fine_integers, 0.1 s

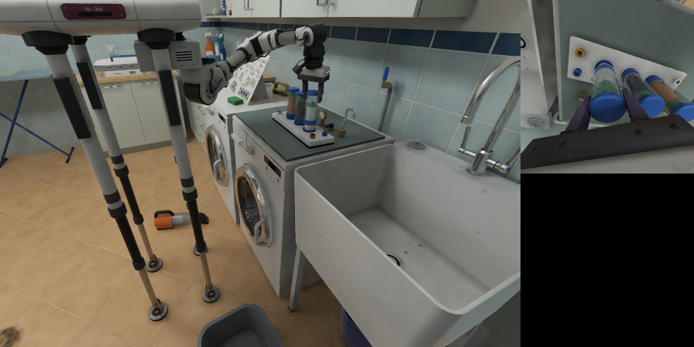R 646 -174 1031, 15 10 -98, -48 88 2, 53. Base. Camera 78 -1023 1307, 31 78 -53, 93 -38 -1
64598,-17411,103141,-7395,28812,881,5282,0,0,0

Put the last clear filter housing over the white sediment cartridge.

64561,-17415,102824,-7384,28815,876,4320,-5,0,0
